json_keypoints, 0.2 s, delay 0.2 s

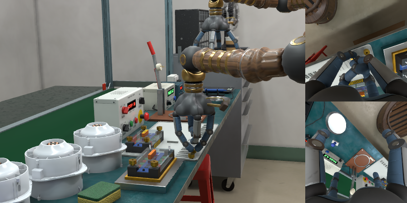R 621 -348 275, 0 0 -100, 0 100 0, 195, tips 0 -110 179, 109 0 179, 0 109 179, -109 0 179. L 565 361 31, 0 0 -100, -41 91 1, 0, tips 0 -14 157, 10 0 179, 0 24 113, -10 0 179. Base. Camera 272 1627 426, 32 -93 -18, -95 -32 -3
{"right": {"points": [621.5, -348.1, 395.2, 621.4, -455.8, 275.2, 621.5, -240.4, 275.2], "thumb": [0.0, -109.6, 178.9], "index": [109.4, 0.0, 179.0], "middle": [0.0, 109.4, 179.0], "ring": [-109.4, 0.0, 179.0]}, "left": {"points": [565.4, 360.6, 151.5, 561.0, 370.3, 31.5, 569.1, 352.0, 31.4], "thumb": [0.0, -14.0, 157.4], "index": [10.0, 0.0, 178.8], "middle": [0.0, 23.7, 112.7], "ring": [-10.2, 0.0, 178.9]}, "base": [0.0, 0.0, 0.000]}

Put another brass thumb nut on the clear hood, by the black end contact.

{"right": {"points": [621.5, -348.2, 395.2, 621.4, -456.0, 275.2, 621.5, -240.6, 275.1]}, "left": {"points": [567.2, 356.3, 163.0, 562.8, 366.0, 43.0, 571.0, 347.7, 42.9], "thumb": [0.0, -18.3, 150.9], "index": [10.3, 0.4, 179.2], "middle": [0.0, 26.0, 114.4], "ring": [-10.4, 0.1, 178.5]}, "base": [0.0, -0.2, 0.000]}
